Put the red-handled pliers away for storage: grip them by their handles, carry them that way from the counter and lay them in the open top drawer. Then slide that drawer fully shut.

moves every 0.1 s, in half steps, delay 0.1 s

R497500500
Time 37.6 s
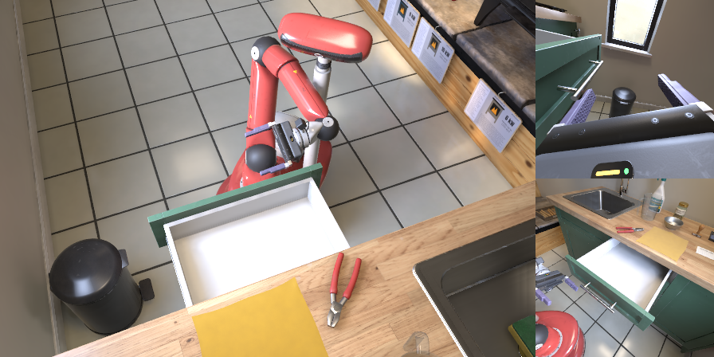C555 R489762456408507462463458583110e498749552

R499494499
R499482499e500482500
R497466500e500464500
R497454500e500456500
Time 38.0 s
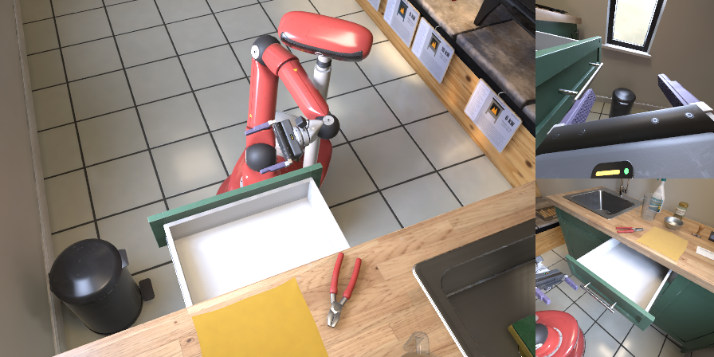C555 R489759456408507462463458583110e498748552

R499450499e500458500
R499454499e500460500
R497460500e500460500
R497464500e500458500
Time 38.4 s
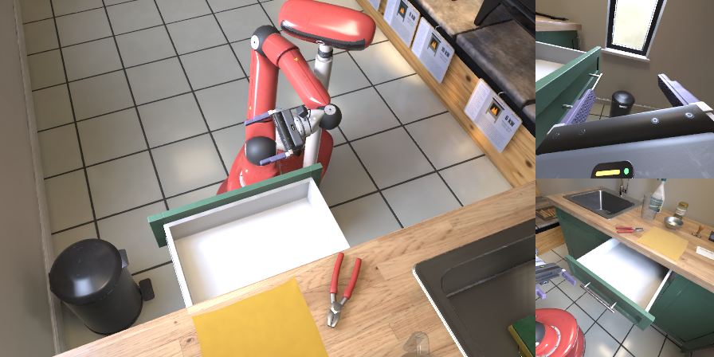C555 R489749456408507462463458583110e498738552

R496476498e500460497
R497492497
hold
hold
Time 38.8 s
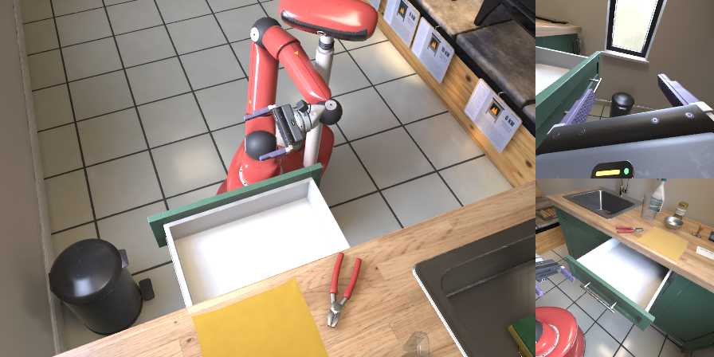C555 R489745456408507462463458583110e498731552

hold
R497498500
R500492497500500500496
R505476490
R512458478501500499494
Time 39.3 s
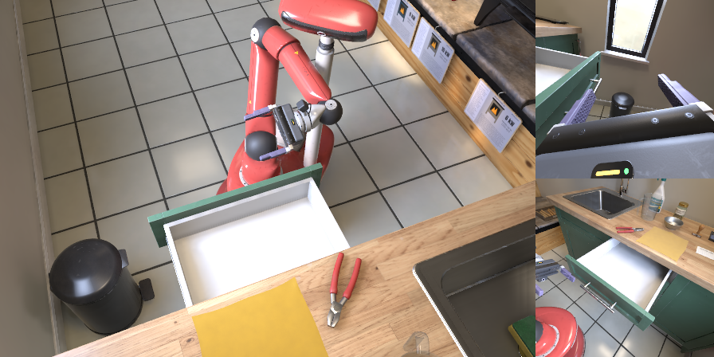C555 R489744456408507462463458583106e498731552

R520444462500498497500
R529440449500494494493
R539444436502490490500
R548452425503486486493
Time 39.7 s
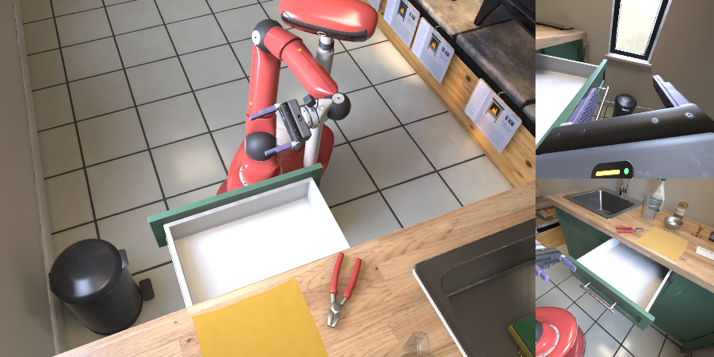C555 R494733448409509460460459582093e500727544

R551466417502482482500
R554476414502480479494
R555486413504478477500
R555494413504476477496
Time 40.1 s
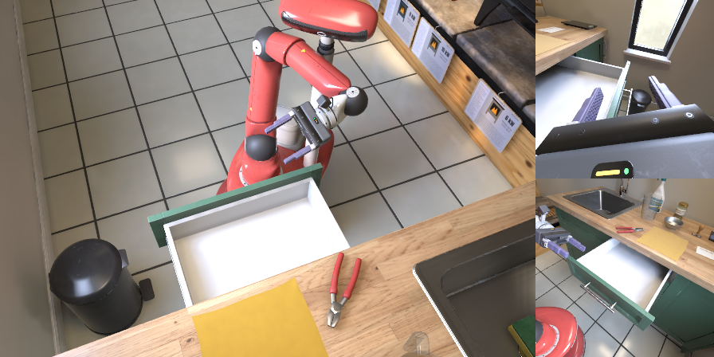C555 R506725431416522450445463575080e500722527

R558500413504476477500
R558504413505476476500
R559506414504476475500
R559504417504476475500
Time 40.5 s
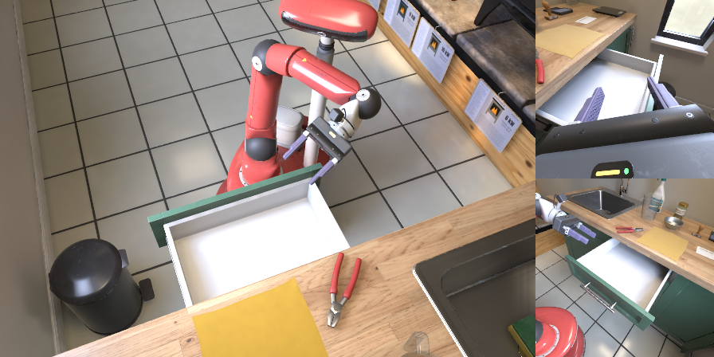C555 R519724411432538438427472563076e500720510

R559504417502476476500
R559504414504476477500
R562502414504478477500
R561502416502480479500
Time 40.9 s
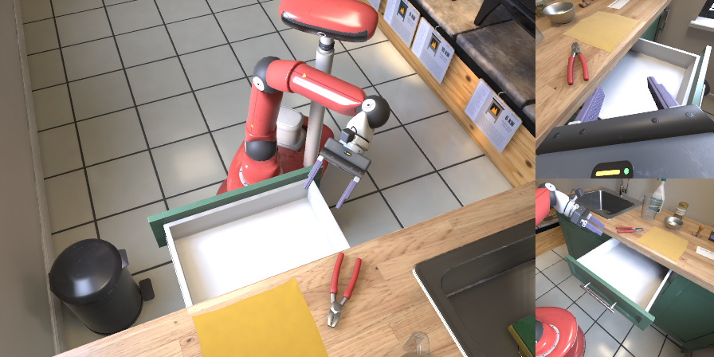C555 R532725392451551429414485548076e501721492

R558502418502482482500
R552500427502484484500
R544498439500488489500
R532498459499492493500
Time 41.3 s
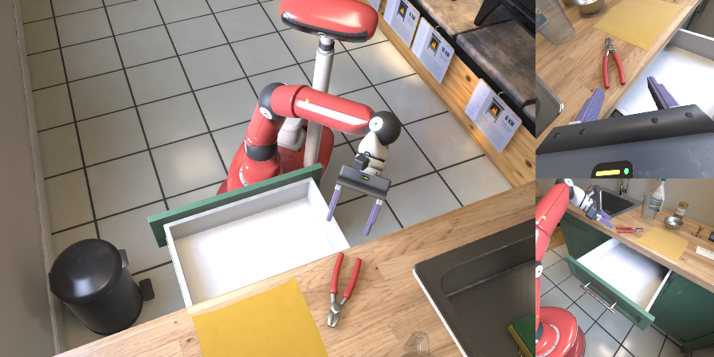C555 R545726374469559426407497536076e506727473

R515498481
hold
hold
hold
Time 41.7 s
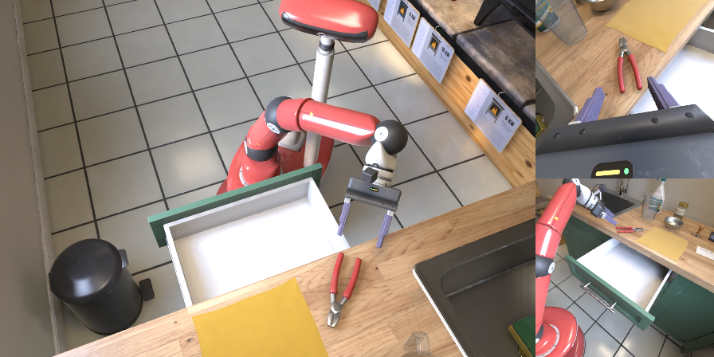C555 R550726368474560425406500533076e509731467

hold
hold
R498498504
R497496506
hold
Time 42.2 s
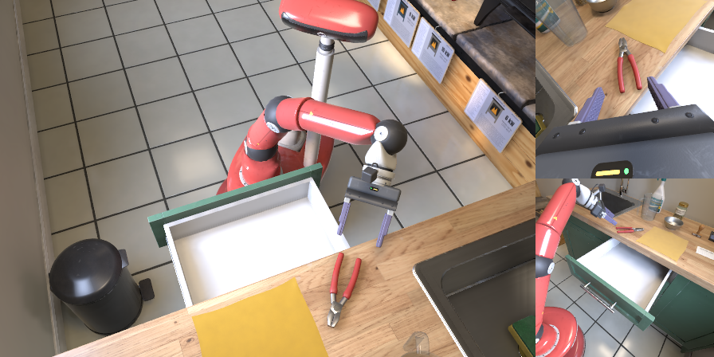C555 R550726368474560424406500533076e509731467

hold
hold
R491508481
R480520461
R471530442
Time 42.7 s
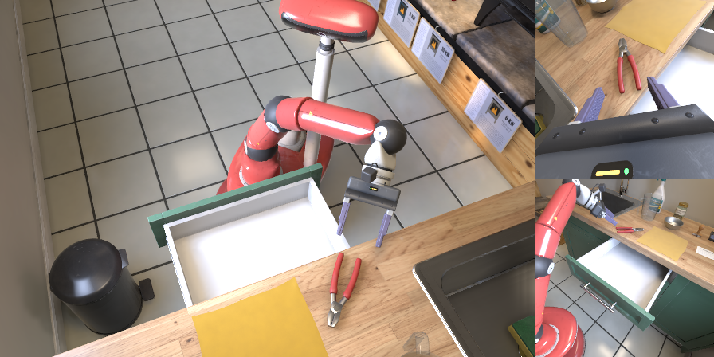C555 R549727367474560424406500533076e509731466

R468534437
R474538443
R479538457
R487530474
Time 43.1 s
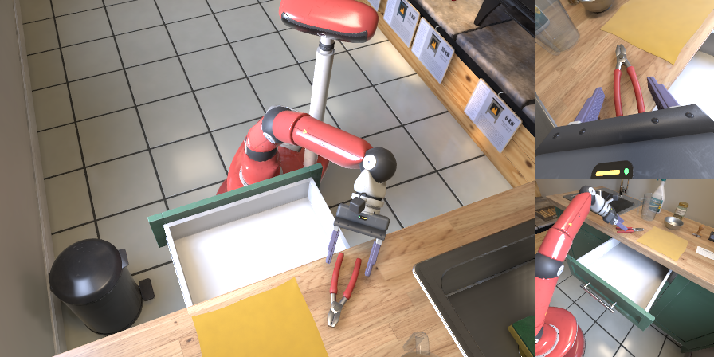C555 R543735353473560425406500533076e507734459

R492520486
R497510497
R499502501500502500500
hold
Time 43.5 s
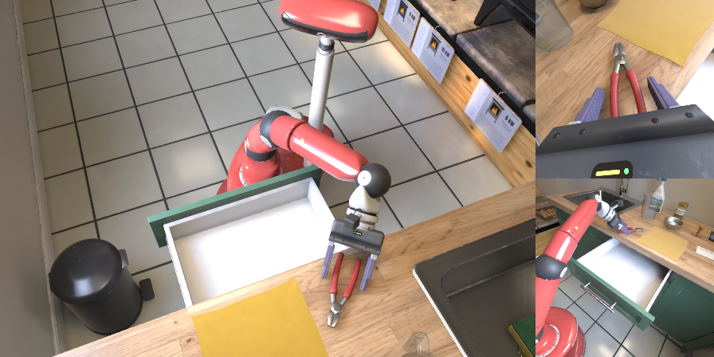C555 R541740349474560424406500533076e506735458

hold
R499498501500500500460
R499498501500500500460
R498498504500500500460
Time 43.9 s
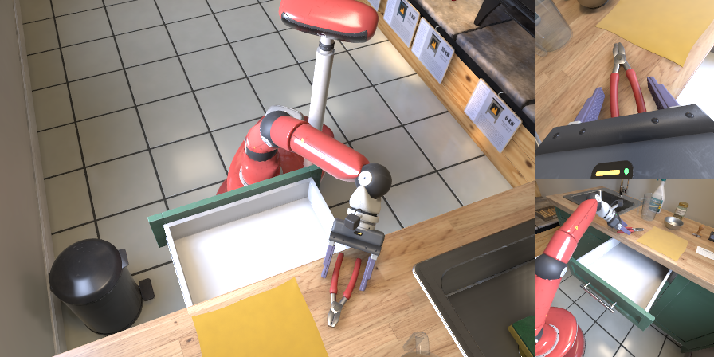C555 R541740349473560425406500534074e506735457

R496498504500500500460
R497498503500500500490
R497498503500500500490
R497498503500500500490
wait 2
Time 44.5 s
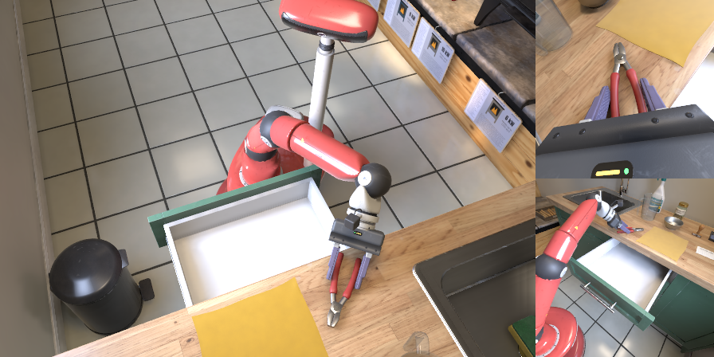C555 R541740349473560425406500533053e506735458

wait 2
R497484508
R495470515
R492458527
R490452536497500500500
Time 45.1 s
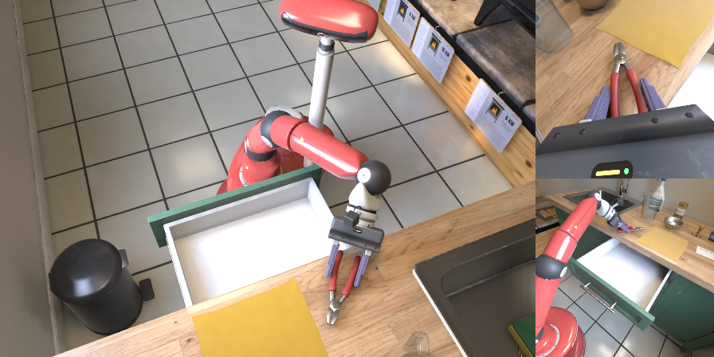C555 R540737350473561425406500534053e506735458

R487450539
R489458538
R492476524
hold
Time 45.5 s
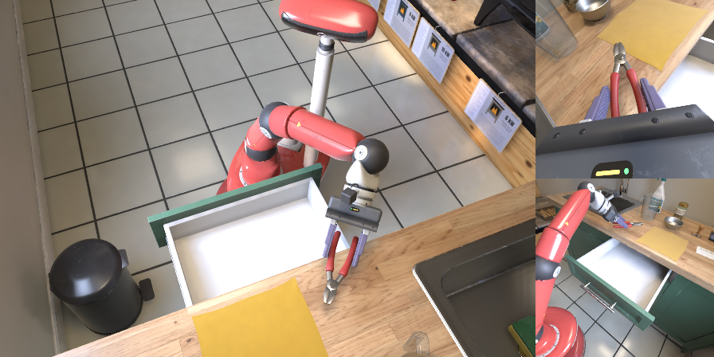C555 R538728357473560424406500534053e505732463

hold
hold
hold
R478496515
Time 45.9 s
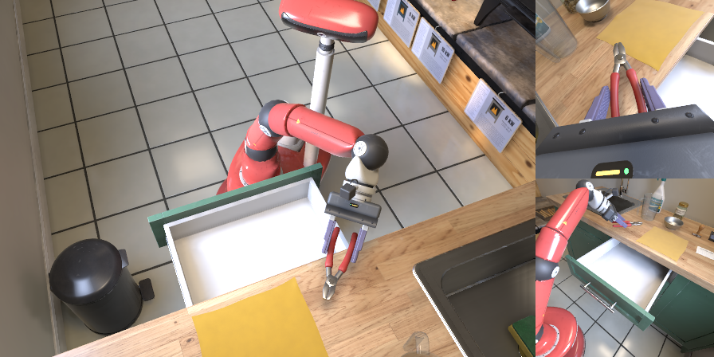C555 R538727358473560425406500534053e505732464

R454498527500500500500
R432496542501502499500
R421498550
R411500554503502500500
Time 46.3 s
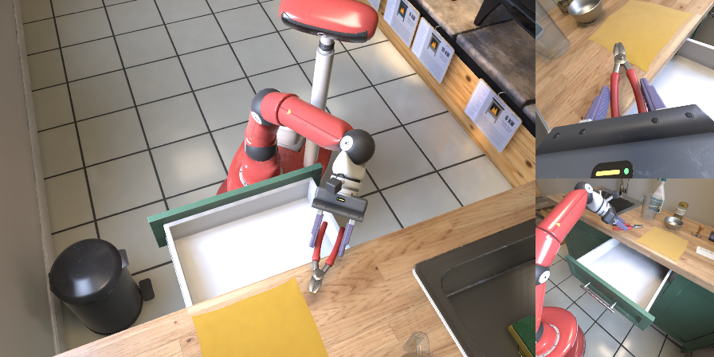C555 R529727363473560425406500534053e499727473

R406500555504504499500
R406500555504504499500
R406502555504504499500
R405508553504504499500
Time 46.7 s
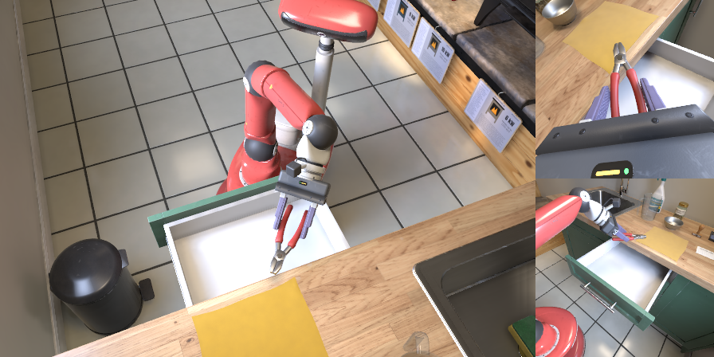C555 R509728374472562427407500536053e496721494

R408520545
R424548527503504500500
R443574507504504499500
R471590483
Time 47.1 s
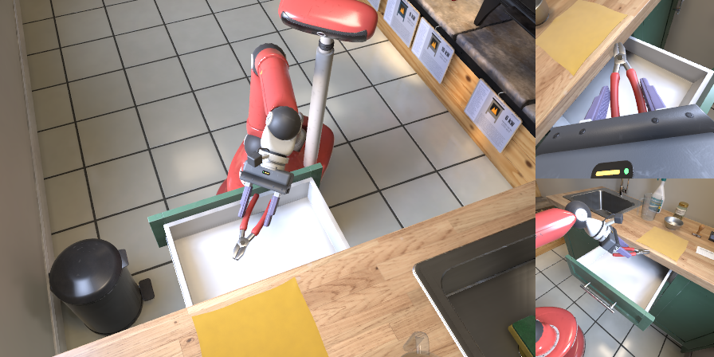C555 R490734383471564429408500538053e500720508

R497592470501502499500
R513592461
R518592458
R518586461
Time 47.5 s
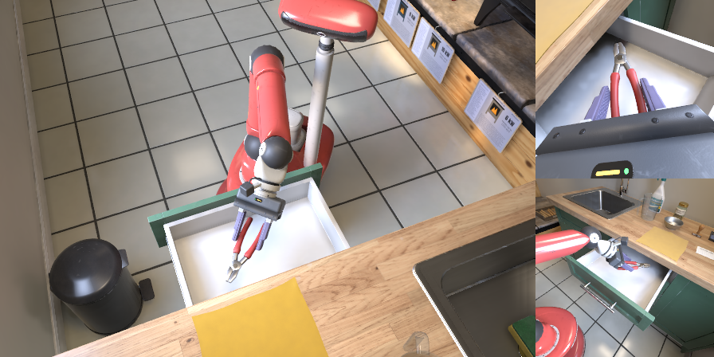C555 R487755377470566431408500540053e498720504

R515578467
R512560475
R508544482
R506528489
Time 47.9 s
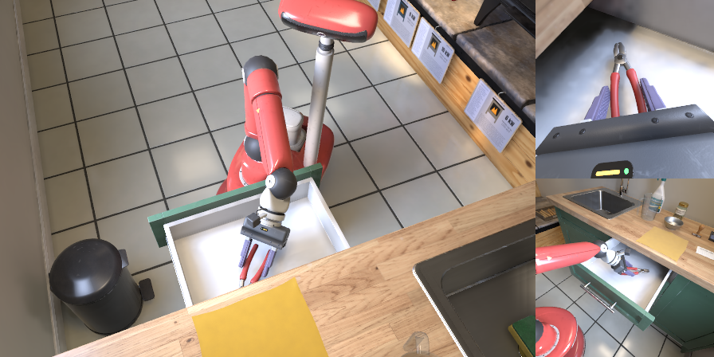C555 R491772369470566431408500540053e494721495

R503518494
R501508499
hold
hold
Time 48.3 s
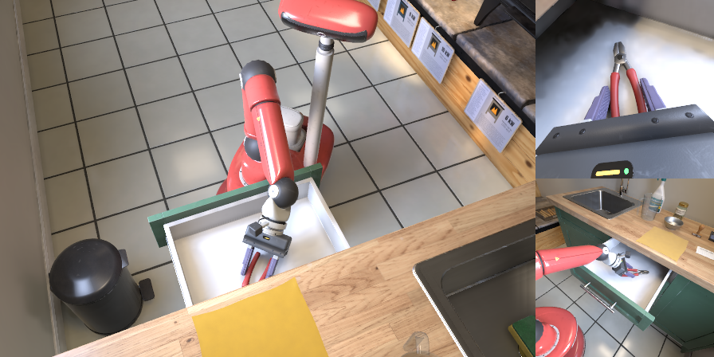C555 R492777367470566431408500540053e492721492

R499498501500500500519
hold
hold
R500498503
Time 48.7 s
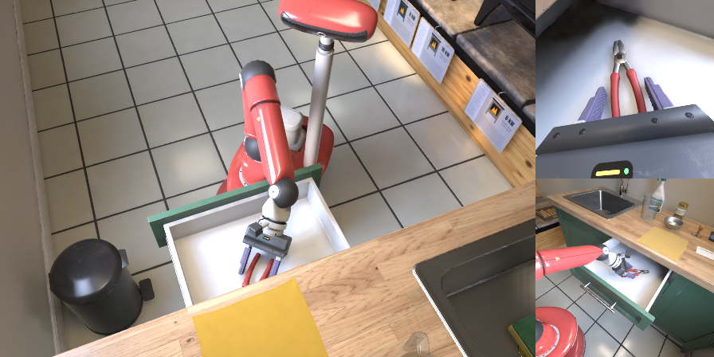C555 R492777367470566431408500540072e492721491

hold
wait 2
R502480511
R506458524
R512438536
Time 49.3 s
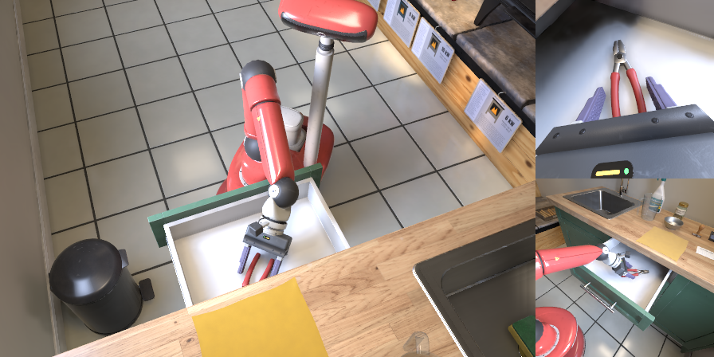C555 R492776367470566431408500540072e493721492

R513426543
R513416546
R514412547500498500484
R514414550500494500500e531500551
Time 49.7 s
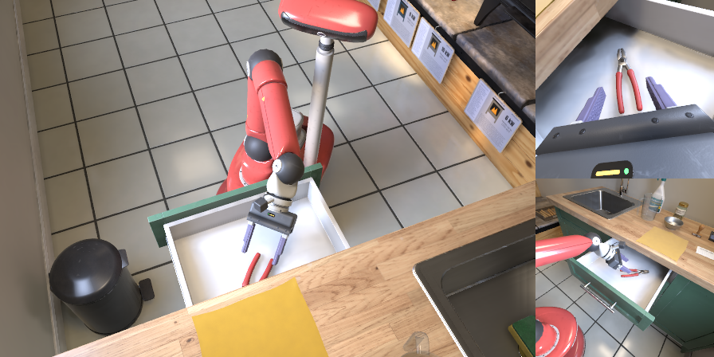C555 R495761376470566431408500540072e498720503

R511418556500490500470
R508432570500486500500
R503448582500482500481
R496470592500480500500
